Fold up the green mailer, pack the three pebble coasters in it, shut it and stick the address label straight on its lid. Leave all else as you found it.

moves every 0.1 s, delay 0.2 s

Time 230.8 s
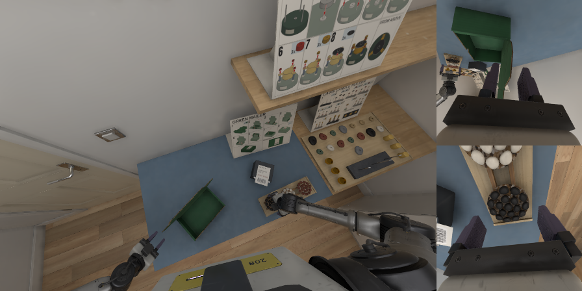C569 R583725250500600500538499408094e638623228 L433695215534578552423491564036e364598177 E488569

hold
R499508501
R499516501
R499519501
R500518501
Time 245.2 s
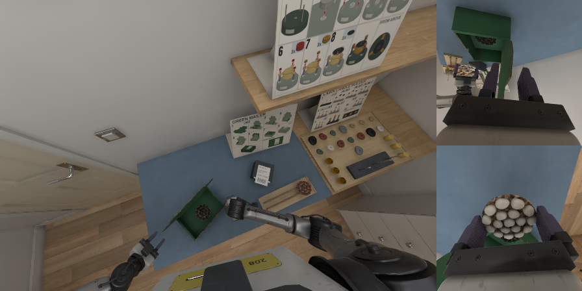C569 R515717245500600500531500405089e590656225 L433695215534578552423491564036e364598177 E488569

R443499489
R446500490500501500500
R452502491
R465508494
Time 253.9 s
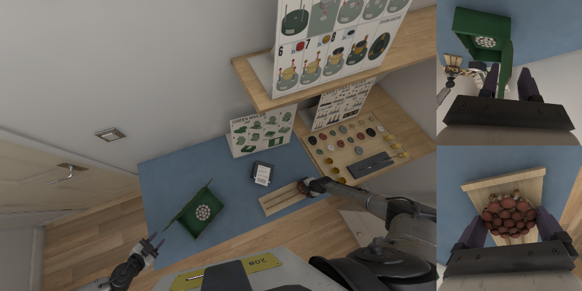C569 R635736273500600500538500407089e641616239 L432695215534578552423491564036e364598177 E488569

R498463500
R485461497
R470465493
R456479489
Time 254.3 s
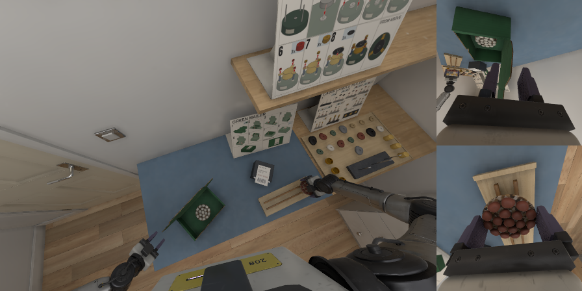C569 R634722273500600500538500407089e648603239 L433695215534578552423491564036e364598177 E488569

R449491488499501500500
R444499488
R444500488500501501500
R445501488500501501500
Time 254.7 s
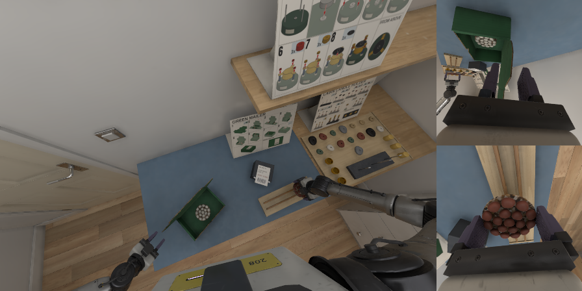C569 R613716268501600500537499407089e649603238 L433695215534578552423491564036e364598177 E488569

R446501487500502500500
R445500488e483532489
R446500488
R446500488500501500500
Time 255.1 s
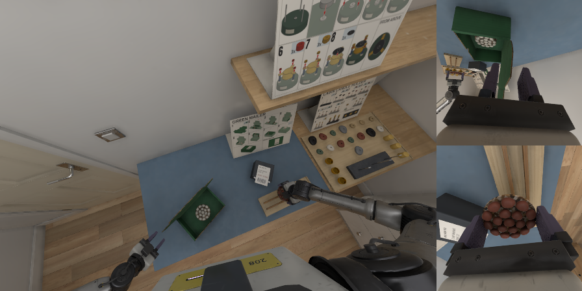C569 R590716263500600500535500406089e643615234 L433695215534578552423491564036e364598177 E488569

R446500488
R445500487500501501500
R446501488
R446500488500501500500
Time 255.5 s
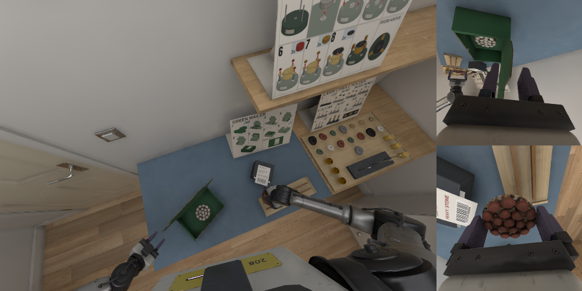C569 R567717258500600500534500406089e633629231 L433695215534578552423491564036e364598177 E488569

R445500487500501500500
R445500487500501500500
R446500488500501500500
R446500488500501500500
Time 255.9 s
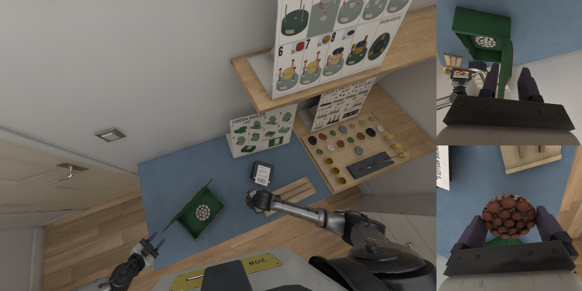C569 R544717253500600500533500405089e617642228 L433695215534578552423491564036e364598177 E488569

R446500488500501500500
R445500488
R446500488500501500500
R446500487500502500500
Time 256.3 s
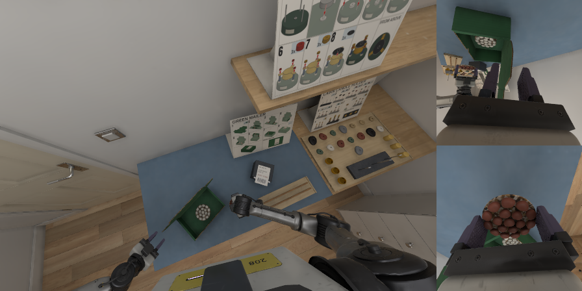C569 R522717248500600500531500405089e598653227 L433695215534578552423491564036e364598177 E488569

R446499487
R445499488
R446500488500501500500
R449501489
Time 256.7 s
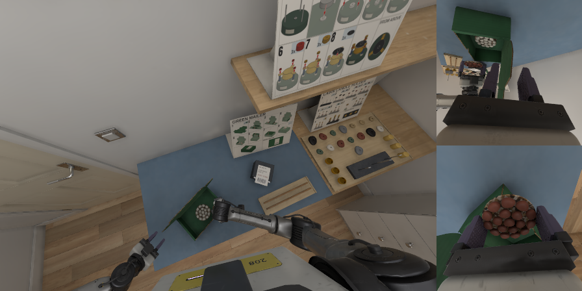C569 R499717242500600500530500405089e577658225 L433695215534578552423491564036e364598177 E488569

R455502490500501501500
R468507494
R482512497
R493509499500500500500
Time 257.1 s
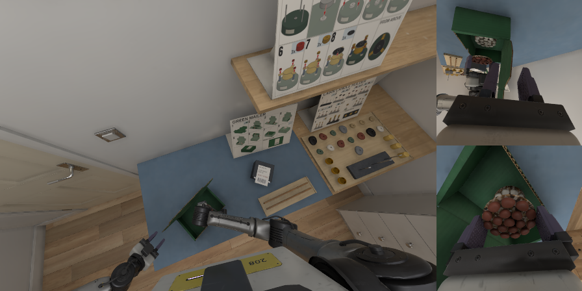C569 R480719239500600500528500404089e559659224 L432695215534578552423491564036e364598177 E488569

hold
R500500500
hold
R501501500
R501507500
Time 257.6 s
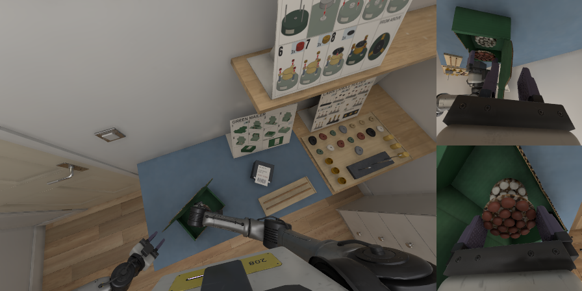C569 R478721238500600500528500404089e557659224 L433695215534578552423491564036e364598177 E488569

R500515500
R500522500
R500525500
R500521500
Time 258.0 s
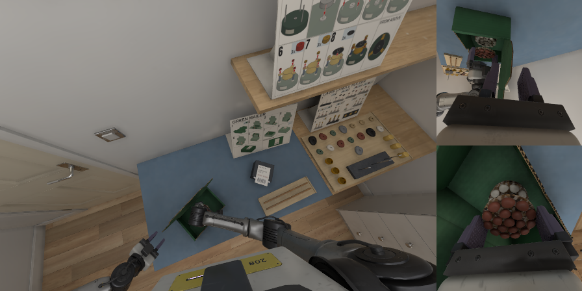C569 R478727238500600500528500404089e556659224 L433695215534578552423491564036e364598177 E488569

R500515501
R500509501
R500506500
R500505500
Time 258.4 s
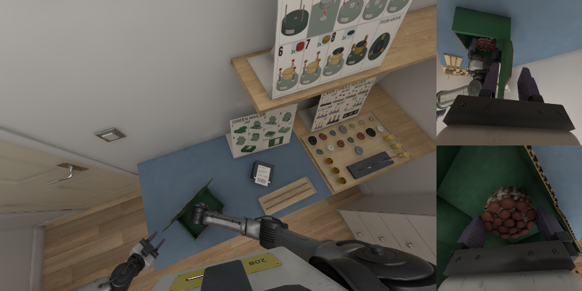C569 R478734238500600500528500404089e553659224 L433695215534578552423491564036e364598177 E488569

R500505500500500500510
R500503500
hold
hold
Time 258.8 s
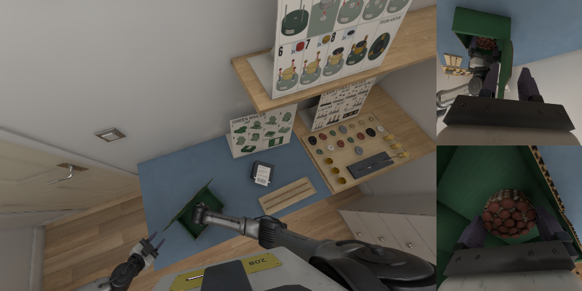C569 R478736238500600500528500404089e553659224 L433695215534578552423491564036e364598177 E488569

hold
hold
R500500500
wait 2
R500493500
R500485500500500500495
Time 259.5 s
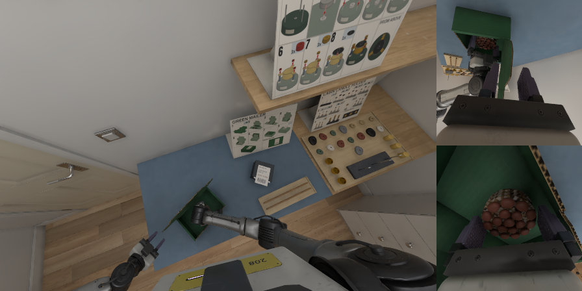C569 R478736238500600500528500404094e552659224 L433695215534578552423491564036e364598177 E488569

R501477499
R503470499500500500483
R508462503499501501500
R514459510497502502480
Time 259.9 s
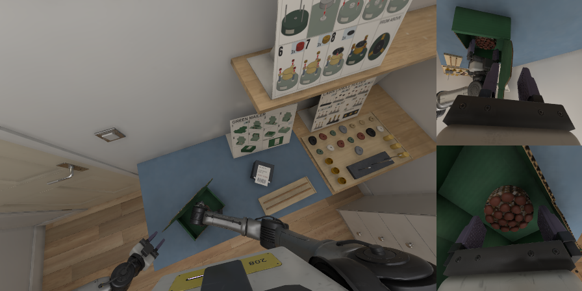C569 R478729238500600500528500404089e556659223 L433695215534578552423491564036e364598177 E488569

R525468521495503503500
R532479530493504505484
R537485535492505506500
R537485536492505506485
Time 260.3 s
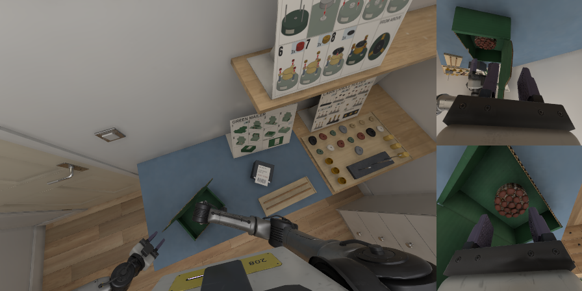C569 R486714244496600495525496403060e568659226 L432695215534578552423491564036e364598177 E488569

R536485536492505506500
R535485537492505507493
R533485538492502508500
R529484539493498510500
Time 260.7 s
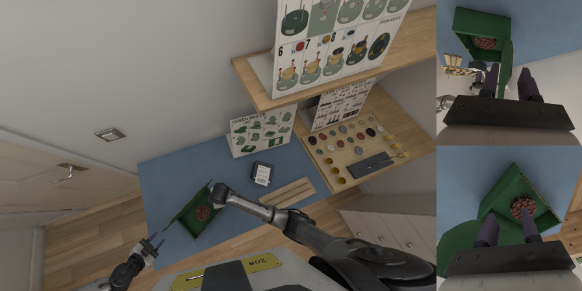C569 R501707259486598484519487403037e583657232 L433695215534578552423491564036e364598177 E488569

R516482539496489515500
R503481536499481520500e512491527
R491482530502476522500e503493526
R485484524503475521500e497494525
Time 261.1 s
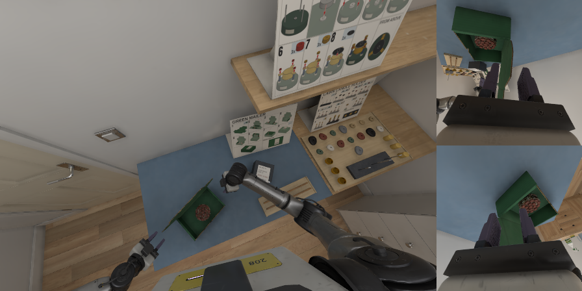C569 R511700275470592474531484406037e592652243 L433695215534578552423491564036e364598177 E488569

R482487520504476520500
R481491516504479518500
R481499508503485512500
R482505501501492506500
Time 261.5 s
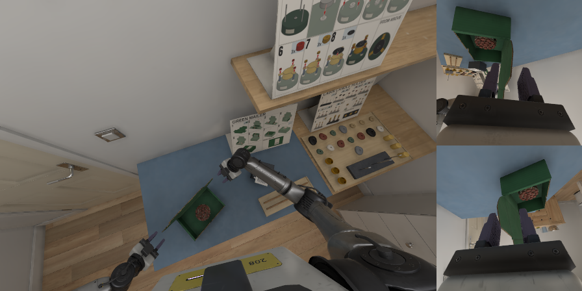C569 R504694285455582465564502423037e590650253 L433695215534578552423491564036e364598177 E488569

R489506498500497502500
hold
hold
hold
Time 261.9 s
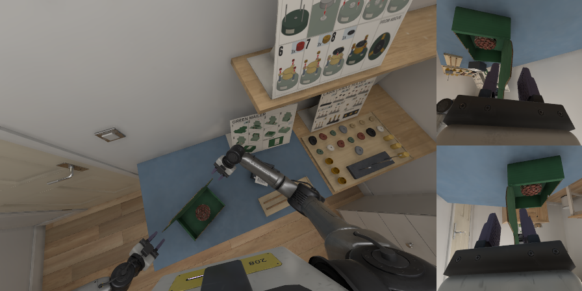C569 R498695286452578461571509430037e585651255 L432695215534578552423491564036e364598177 E488569

R495507496500500500495 L503508505500500500496
R490515492500500500492 L506516511500500500492
R487520489 L509520514
R487521489 L509521514
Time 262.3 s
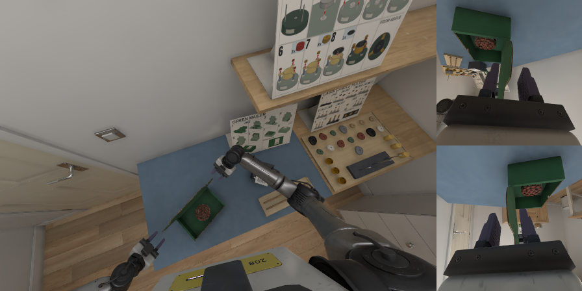C569 R497697285452578461571509430037e584651254 L433697216534578552423491564036e365602177 E488569

R488520490 L508520513
R490517492500500500472 L507517512500500501472
R494510496 L504509507
L502503502
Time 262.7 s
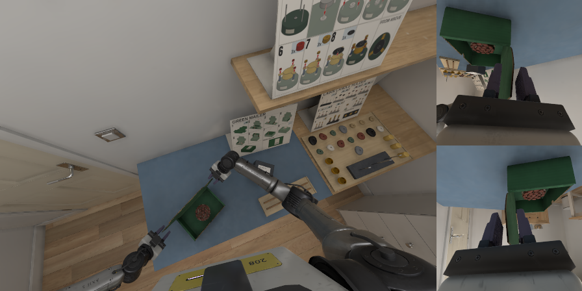C569 R492706281452578461571509430024e579653251 L437706222534578552423491564024e369610179 E488569

hold
hold
hold
L500500500500500500500
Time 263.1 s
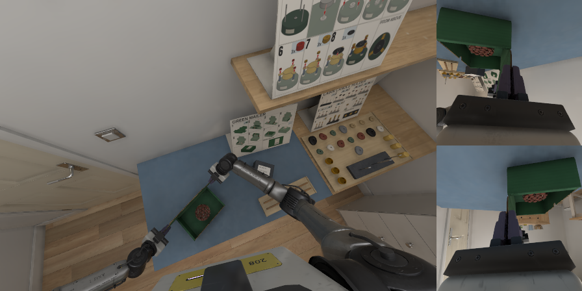C569 R491707280452578461571509430003e578653251 L438707223534578552423491564002e369611180 E488569

Re503498504
Re506495510
Re508494514
R501500499500504500500 L501500499500496500500
R502500497500510500500e512500494 L503500498501491499500
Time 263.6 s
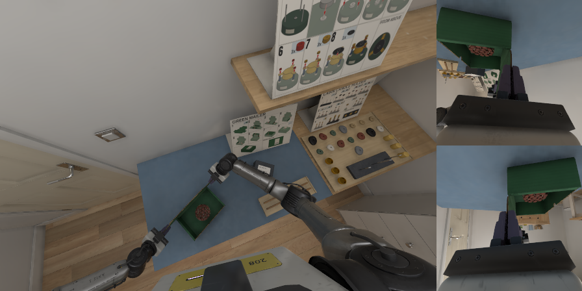C569 R491707280452578461571509430003e580652254 L438707223534578552423491564002e369611180 E488569

R504500494499517501500 L506501496501484499500e508510492
R506501492498522501500 L508501496501479499500e512514490
R506501490498525501500 L510501496501476498500e515517487
R504501490498526501500 L510501496501475498500e518519486
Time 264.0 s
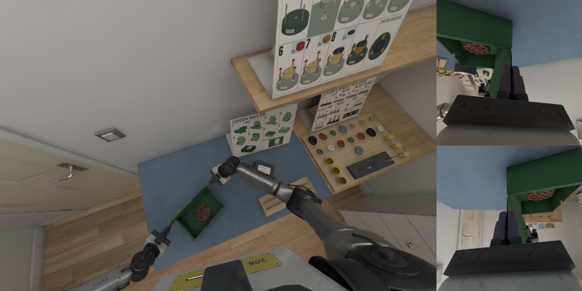C569 R493707278443577471554509416003e586653248 L440707222523577559412491546002e373615176 E488569

R503501490498526501500e513504466 L511501497501475498500
R502501489498526501500 L511501498501475498500
R502501489498526501500 L511501499502475499500
R500501489498526501500 L511501500502475499500
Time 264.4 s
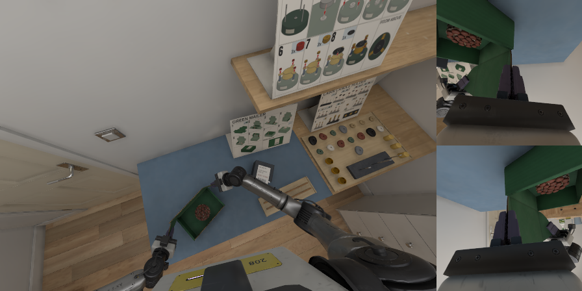C569 R494708274435576492520507402003e591655234 L444707221502576565401494511002e381623170 E488569

R499501489498526501500 L511501501502475499500
R498501489499526501500 L511501502502475499500
R497501489499526502500 L511501503502475499500e531521492
R496501489498526502500 L511501504502475499500e532521494
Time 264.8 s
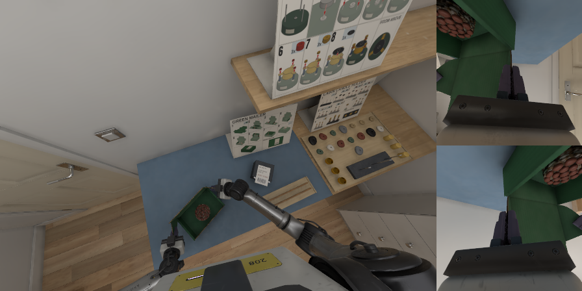C569 R494708269435574516481505402003e587656213 L448708221479574564404496474002e393632164 E488569

R496500490499526502500 L511501505502475499500e534520494
R495500490499526503500 L510501505503475500500e536520494
R496502490501525505500 L511503505505476501500
R497504489503524508500 L511505504508478504500
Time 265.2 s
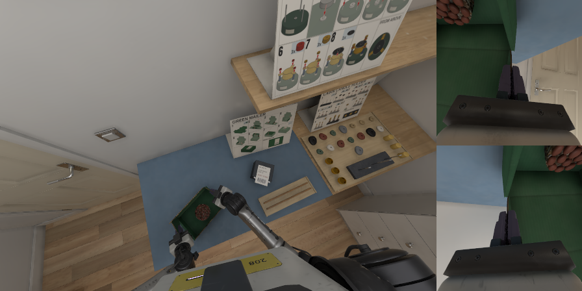C569 R493708265443573538446502416003e572653189 L452708222458572555420498440002e407641161 E488569

R500507489507519512500 L511508501512483508500
R503510489510512515500 L510511497515489512500
R506512491514504517500 L509513495516496515500
R507514493516500517500 L507515494515500517500
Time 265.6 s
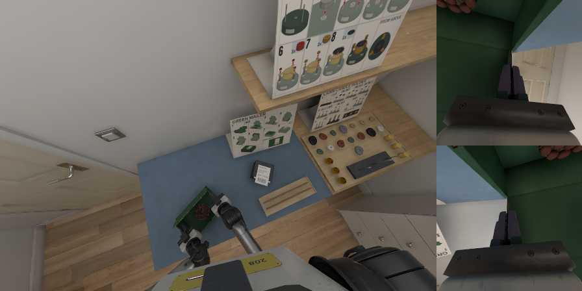C569 R492711261445558560425498434003e563648176 L456711223438558552437503422002e423647160 E488569

R507513496515496513500 L505513494512504516500
R507509499512492507500 L502509494506507513500
R505505500508493502500 L500505496502507508500
hold
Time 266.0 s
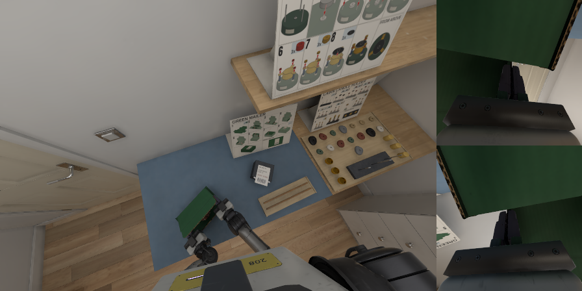C569 R495716259433533566429498430003e577652187 L458716220430533564433502426002e432651163 E488569

L499501499
hold
R500500500500500500517
hold
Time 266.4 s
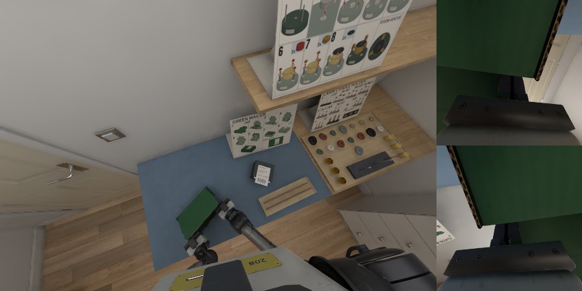C569 R496717259431531566431500428003e578652188 L458716220432531566431500428002e432651163 E488569

hold
hold
hold
hold
hold
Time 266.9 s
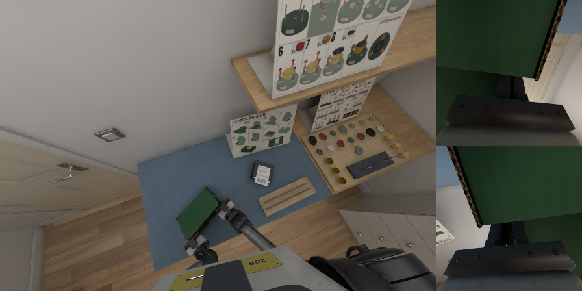C569 R495717259431531566431500428020e578652188 L458716220431531566431500428002e432651163 E488569

R504498496
R510495490
R517493483
R522491479500500500505
R524486478501497497500
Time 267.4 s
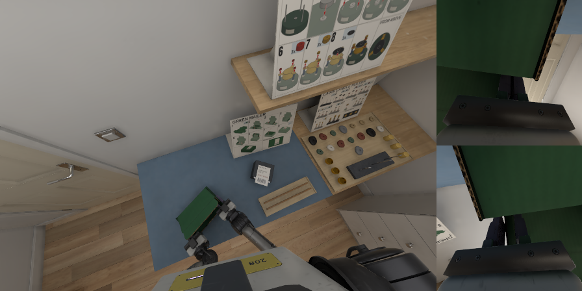C569 R498715256431531566431500428020e582650185 L458716220431531566431500428002e432651163 E488569

R523482481502493492509
R520477486504488486500
R517472491505483480504
R515469494506479476500
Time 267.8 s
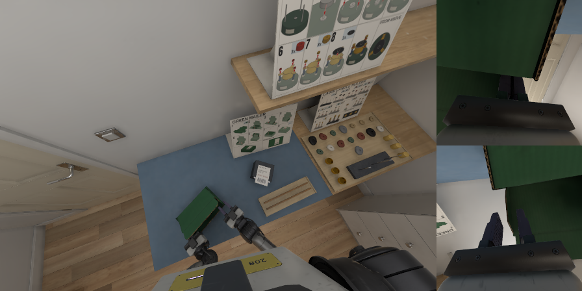C569 R508709248430536562436506423029e595644179 L458716220431531566431500428002e432651163 E488569

R513468495506478475504
R507468496506478474500
R499469496507478474505e519501527
R489471497507478475500e503510529
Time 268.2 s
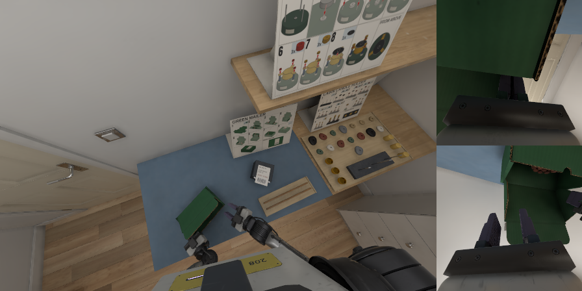C569 R514696245430556544468531410037e611639186 L458716220431531566431500428002e432651163 E488569

R480472498506478475507e486520531
R474472501507478475500
R469472501507477475500
R467473501507477474500
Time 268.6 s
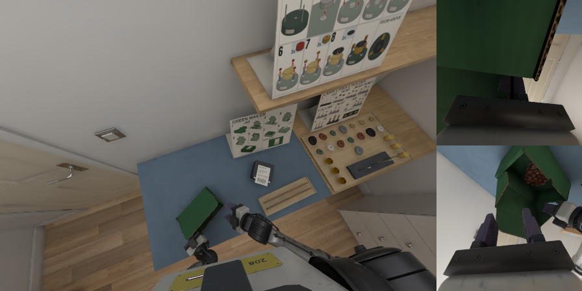C569 R509683244443577530512544411049e607646198 L458716220431531566431500428002e432651163 E488569

R467473501507477474500
R463480503504480476500
R457491505499484478500
R458503505496490483500
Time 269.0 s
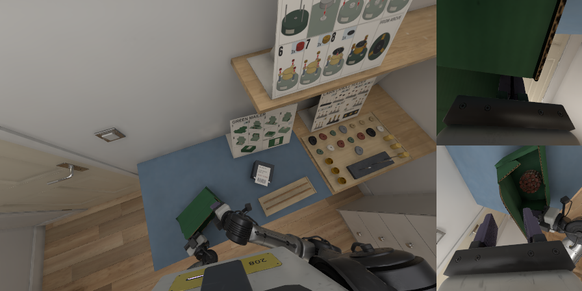C569 R496672244466591524555540426049e582657213 L458717220431531566431499428002e432651163 E488569

R466512503495495489500
R481518500496499494500
R493519497
R502519494e508500491
